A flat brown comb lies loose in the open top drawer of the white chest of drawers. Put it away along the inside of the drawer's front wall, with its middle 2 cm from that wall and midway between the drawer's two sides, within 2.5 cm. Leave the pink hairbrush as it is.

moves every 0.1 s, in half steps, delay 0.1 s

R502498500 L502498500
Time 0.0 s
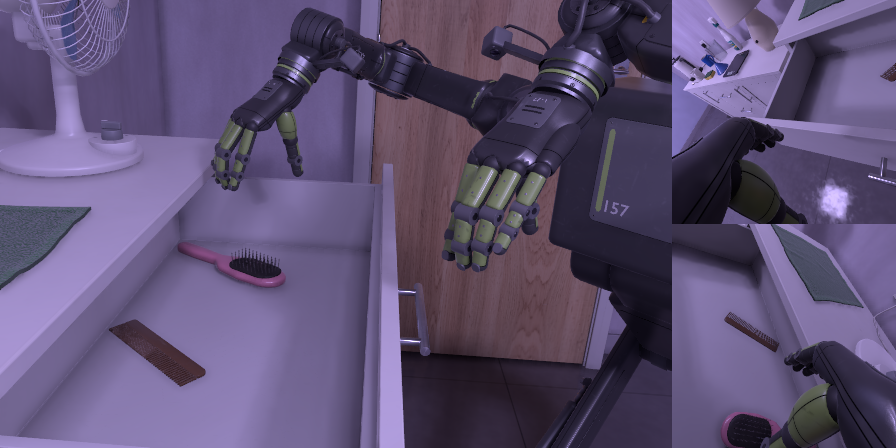C521 R477568468501600500425501434096t515488623i521606624m504606625r487607622l472604602e530538550 L540556388500600500576500565096t515512623i521394624m504394625r487393622l472396602e608520345

hold
R502500498500500498500
R504504497499502496500e496510499
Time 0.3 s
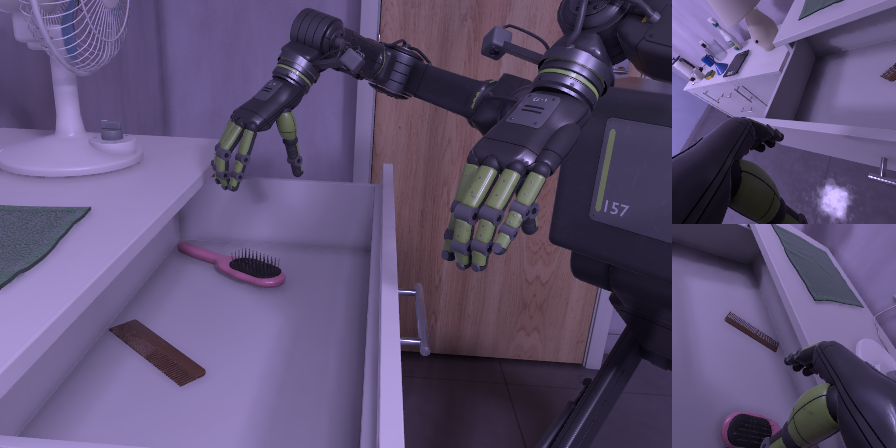C521 R477569468501600500425501434096t515488623i521606624m504606625r487607622l472604602e530538550 L540556388500600500576500565096t515512623i521394624m504394625r487393622l472396602e608520345

R505510495499502494500e493516497
R507516491499502492500e489524496
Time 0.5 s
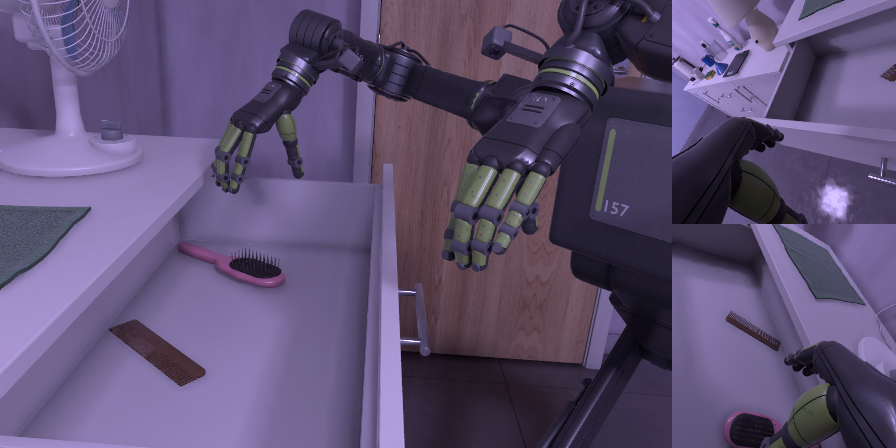C521 R477570468504600499424502435096t515488623i521606624m504606625r487607622l472604602e529540549 L540556388500600500576500565096t515512623i521394624m504394625r487393622l472396602e608520345

R508520487498502488500e482530489
R509520480498502486500e479530483
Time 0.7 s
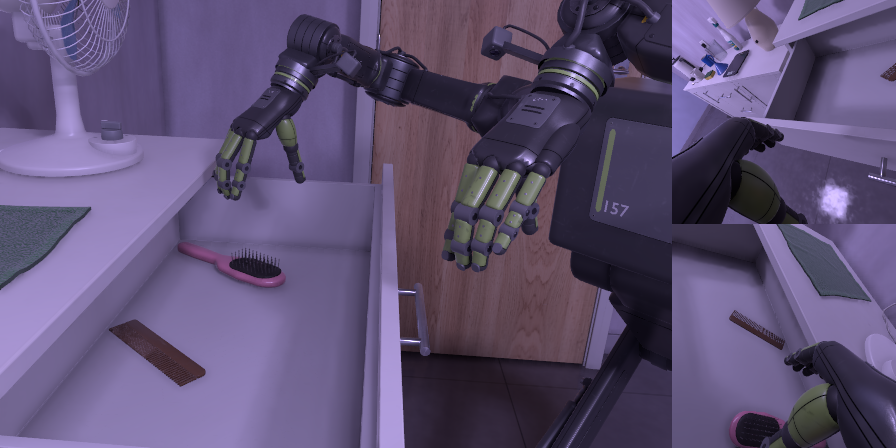C521 R478572467508600498424505435096t515488623i521606624m504606625r487607622l472604602e527543548 L540556388500600500576500565096t515512623i521394624m504394625r487393622l472396602e608520345

R514524473500500486500e476532478
R517524467502498486500e469532473
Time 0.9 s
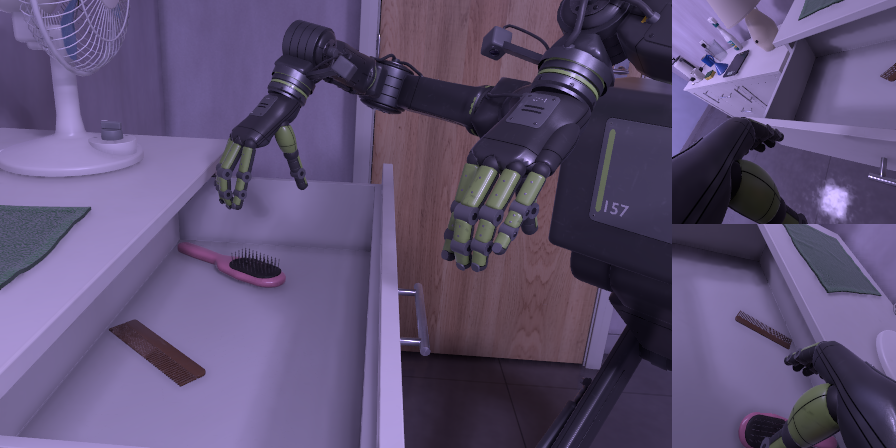C521 R479575464513599498424509436096t515488623i521606624m504606625r487607622l472604602e524546546 L540556388500600500576500565096t515512623i521394624m504394625r487393622l472396602e608520345

R518520461504496485500e466526465 Le498496502
R519514454506496487500e463518462
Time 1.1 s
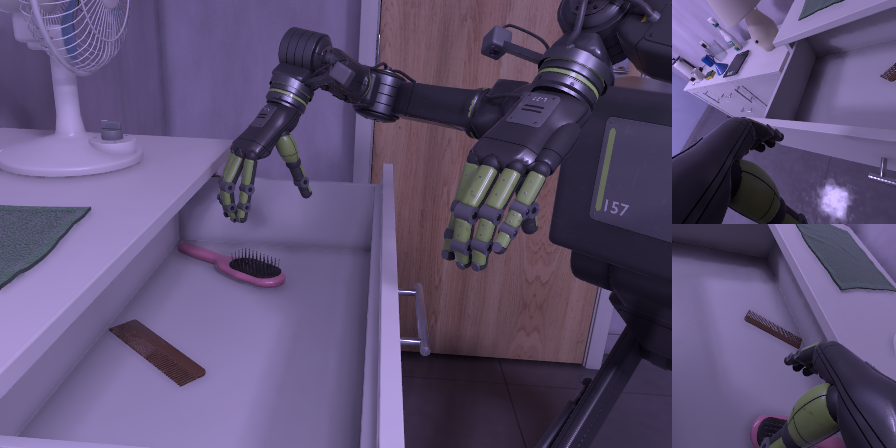C521 R481577461518598499425513435096t515488623i521606624m504606625r487607622l472604602e523548544 L540556388500600500576500565096t515512623i521394624m504394625r487393622l472396602e608520345

R522508450509494490500e460512454
R522504450511492492500e461504450
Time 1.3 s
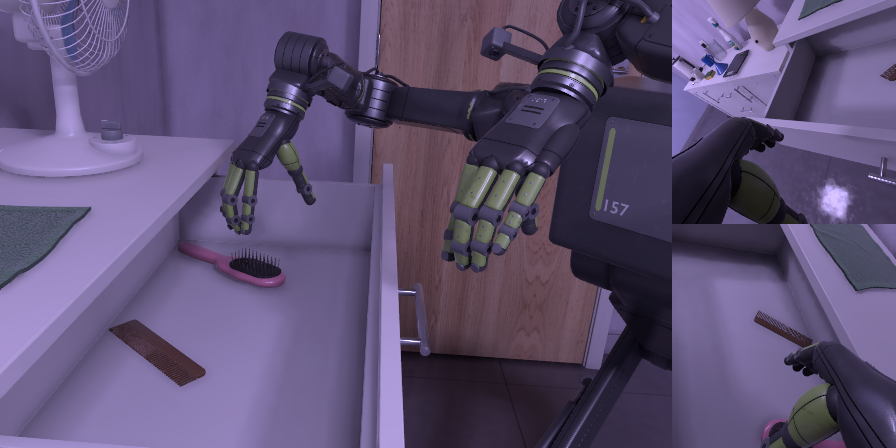C521 R483578456522598502427518434096t515488623i521606624m504606625r487607622l472604602e519550540 L540556388500600500576500565096t515512623i521394624m504394625r487393622l472396602e608520345

R520498452513492496500e463494449
R521492456516494499500e465484449
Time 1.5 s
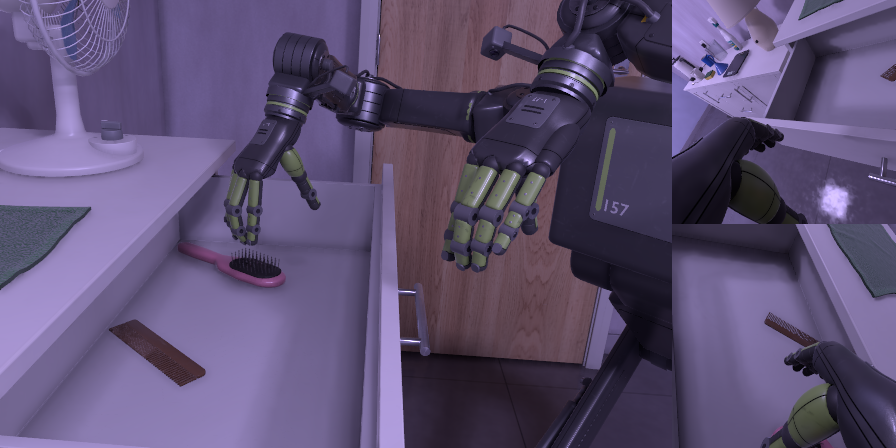C521 R485579450524597509430524433096t515488623i521606624m504606625r487607622l472604602e513550531 L540556388500600500576500565096t515512623i521394624m504394625r487393622l472396602e608519345

R520488460519494503500e471476448 Le498502502
R517484467519494505500e475472449
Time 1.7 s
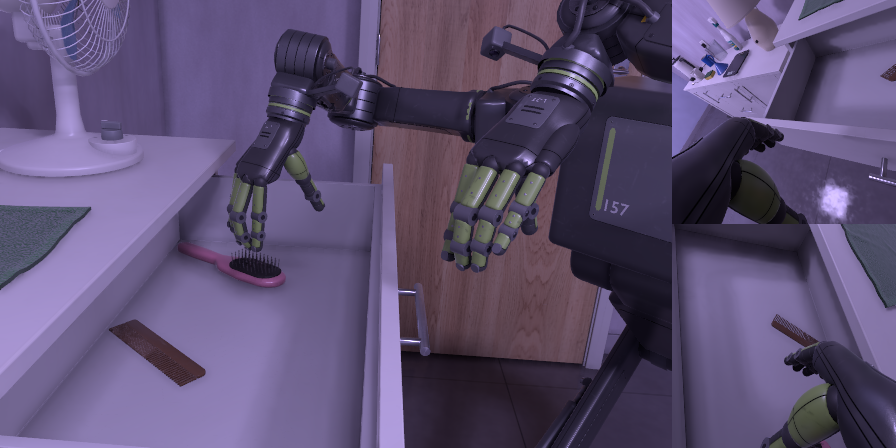C521 R487578447524596514431527433096t515488623i521606624m504606625r487607622l472604602e511549529 L540556388500600500576500565096t515512623i521394624m504394625r487393622l472396602e608519345

R514480473517496507500e480468453
R511478480517498507500e485464462
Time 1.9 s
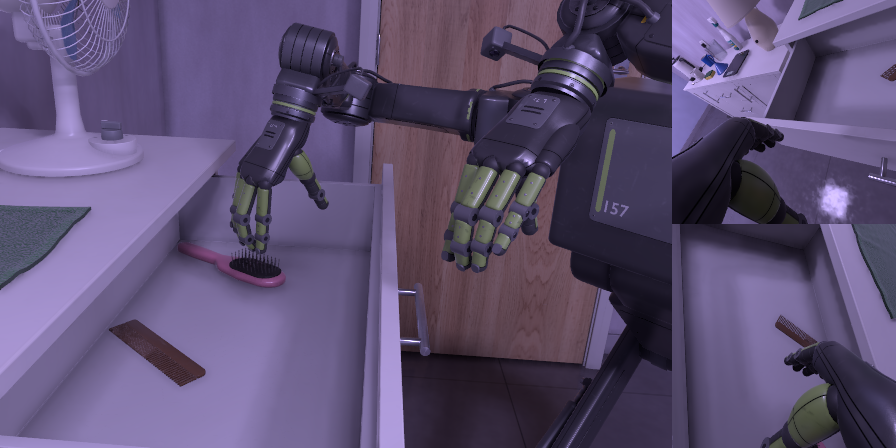C521 R488576443521595523432531434096t515488623i521606624m504606625r487607622l472604602e507544521 L540556388500600500576500565096t515512623i521394624m504394625r487393622l472396602e608520345

R510478484515498508500e488468464
R506480489513500508500e491474471
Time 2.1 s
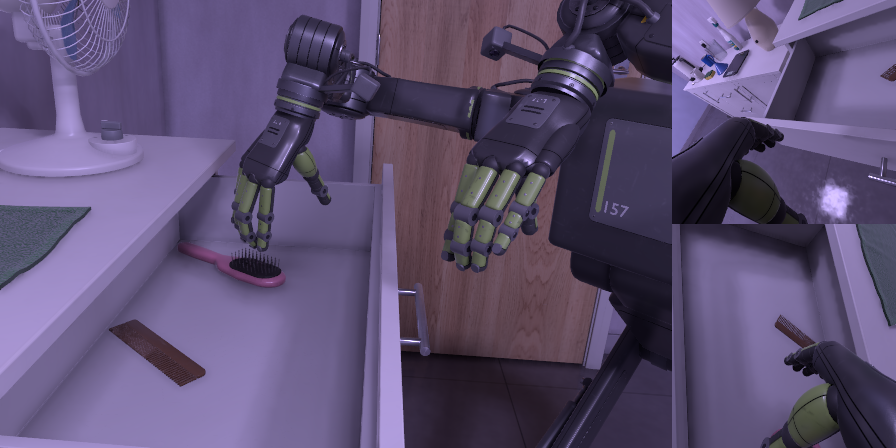C521 R489574442518594529431533435096t515488623i521606624m504606625r487607622l472604602e506541517 L540556388500600500576500565096t515512623i521394624m504394625r487393622l472396602e608519345

R505484493511500506500e497474482
R503488495507500505500
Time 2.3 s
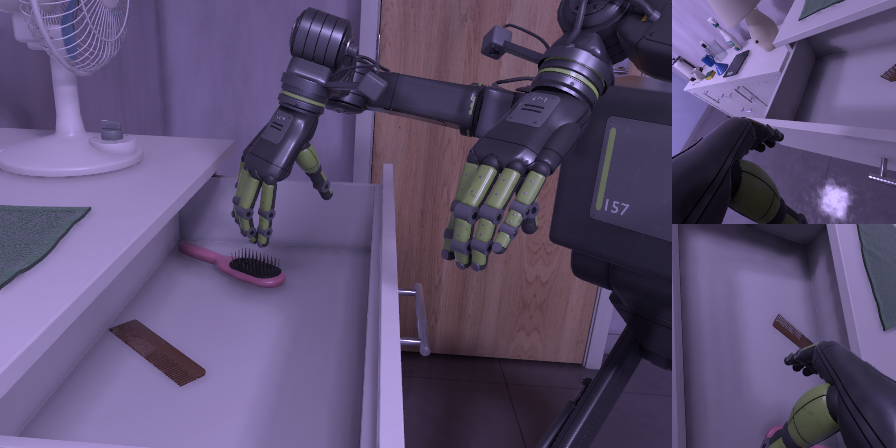C521 R489572441516593532430534437096t515488623i521606624m504606625r487607622l472604602e505539515 L540556388500600500576500565096t515512623i521394624m504394625r487393622l472396602e608519345

R504490497503500504500
hold
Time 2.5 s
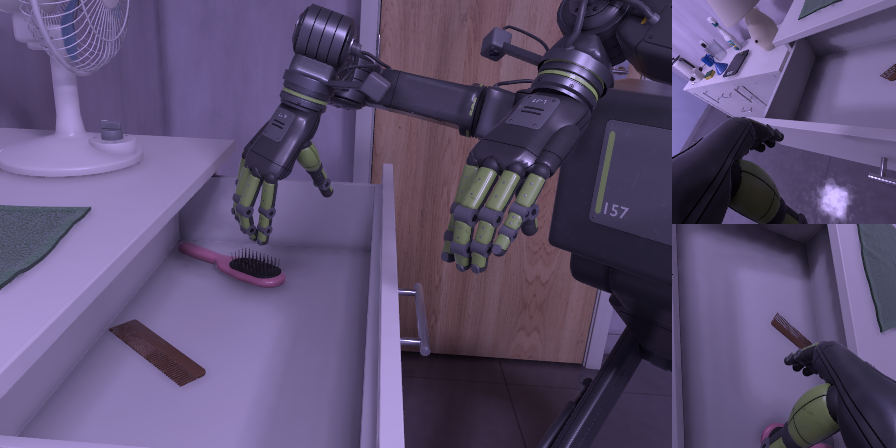C521 R489571441514593534430534437096t515488623i521606624m504606625r487607622l472604602e505537514 L540556388500600500576500565096t515512623i521394624m504394625r487393622l472396602e608520346

hold
hold
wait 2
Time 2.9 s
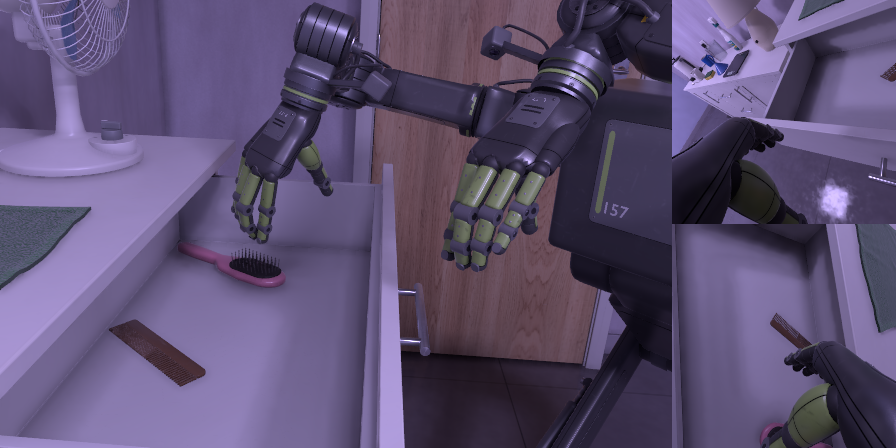C521 R489571441514593534430534437096t515488623i521606624m504606625r487607622l472604602e505537514 L540556388500600500576500565096t515512623i521394624m504394625r487393622l472396602e608520346

R506496499
hold
hold
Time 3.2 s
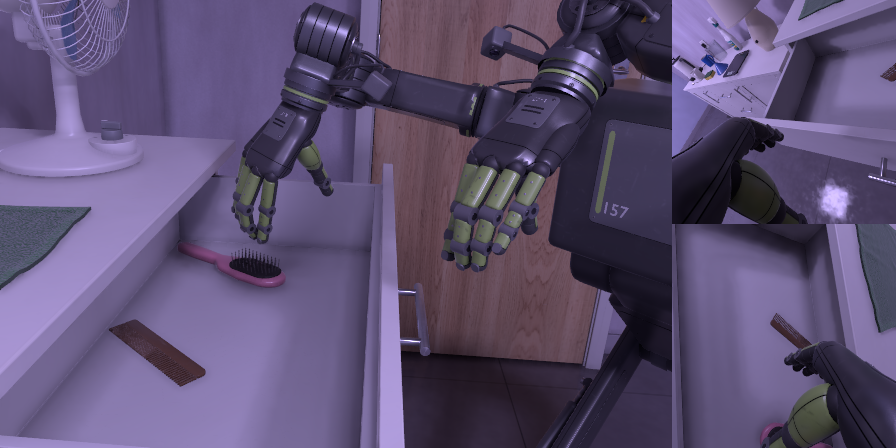C521 R489571441514593534430534437096t515488623i521606624m504606625r487607622l472604602e505537514 L540556388500600500576500565096t515512623i521394624m504394625r487393622l472396602e608520346

hold
Rt507504501i500503499m500501500
Rt537527501i501509496m500509499r500504499
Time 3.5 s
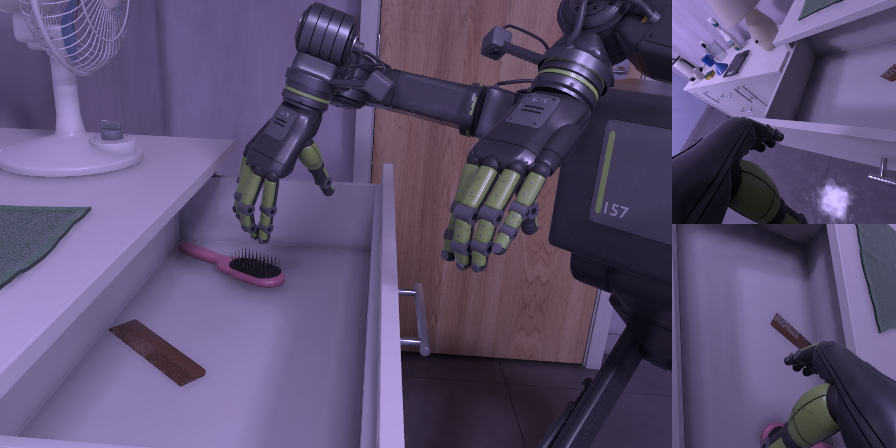C521 R489571441514593534430534437096t515488623i521606624m504606625r487607622l472604602e505537514 L540556388500600500576500565096t515512623i521394624m504394625r487393622l472396602e608520346

Rt558557487i503525486m500522495r499513495l497504497
Rt550582467i505530479m500539482r496528485l494509493
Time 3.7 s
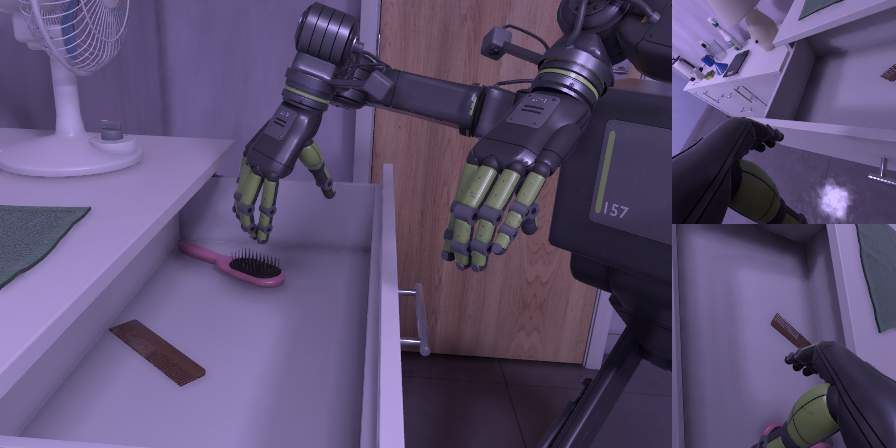C521 R489571441514593534430534437095t539502625i522611622m504612625r487609621l472604602e505537514 L540556388500600500576500565096t515512623i521394624m504394625r487393622l472396602e608520346

Rt510587453i505528478m500535479r496531480l490516486
Rt485561464i503516485l491516485
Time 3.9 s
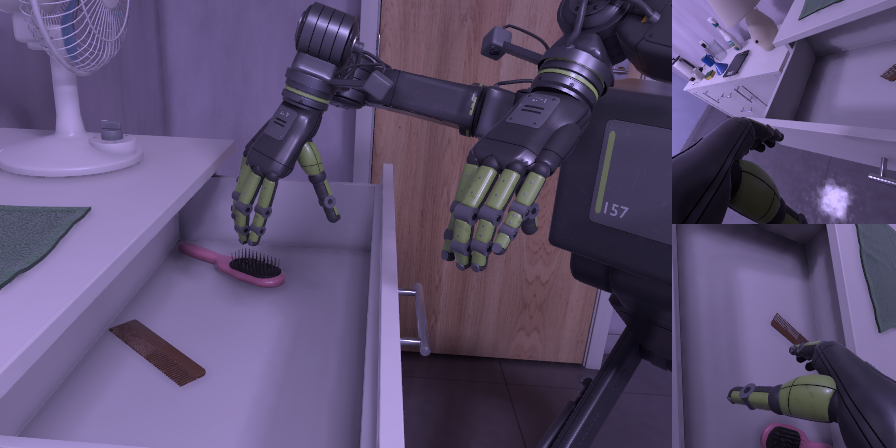C521 R489571441514593534430534437064t579556603i525631610m504638615r485628612l468608600e505537514 L540556388500600500576500565096t515512623i521394624m504394625r487393622l472396602e608520346

Rm501509492r498511489l494511489
Rt488512492i500503496l497505494
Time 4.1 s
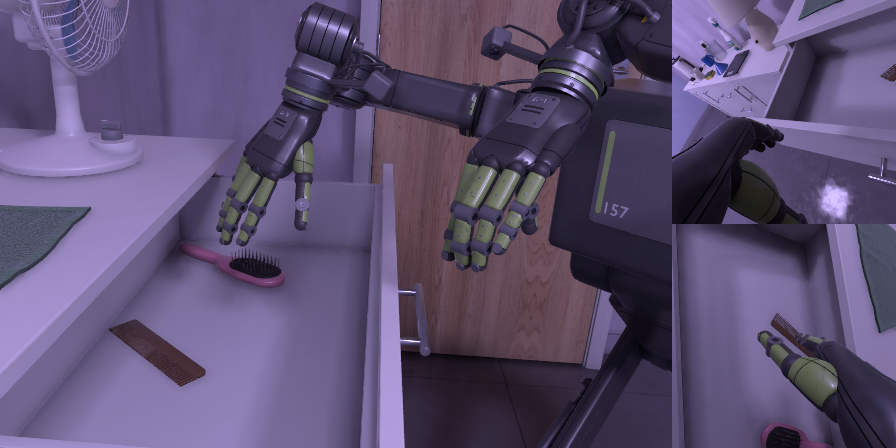C521 R489571441514593534430534437039t570591582i527641601m504650605r484641602l463617592e505537514 L540556388500600500576500565096t515512623i521394624m504394625r487393622l472396602e608520346

Rt496503499i500503496m500499501r500499501l499501498
Rt516478514m500489511r502487512l504492508
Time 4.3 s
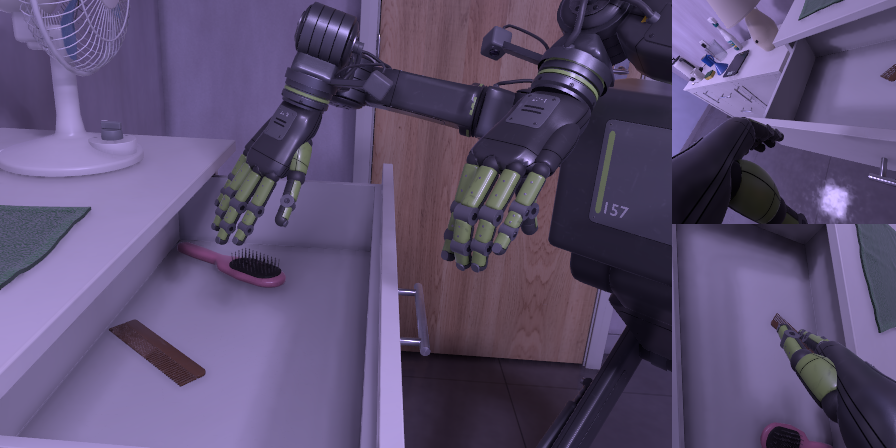C521 R489571441514593534430534437031t559602575i527642599m505653602r482644598l461621588e505537514 L540556388500600500576500565096t515512623i521394624m504394625r487393622l472396602e608520346

Rt517480512m499486513r503487512l505492508
Rt517482507m499486512r502486511l503491508
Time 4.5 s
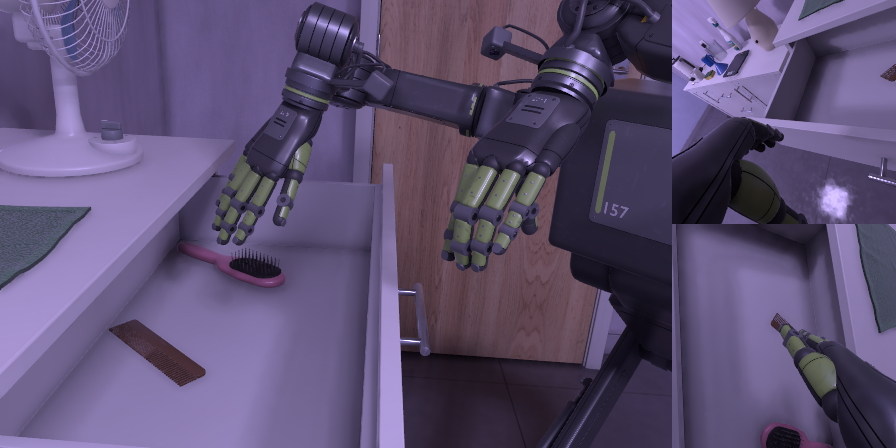C521 R489571441514593534430534437038t568592583i527643597m504647609r484637606l463616594e505537514 L540556388500600500576500565096t515512623i521394624m504394625r487393622l472396602e608520346

Rt514482504m499485510r500485509l497487508
Rt513481504m498484509r497485509l494486508
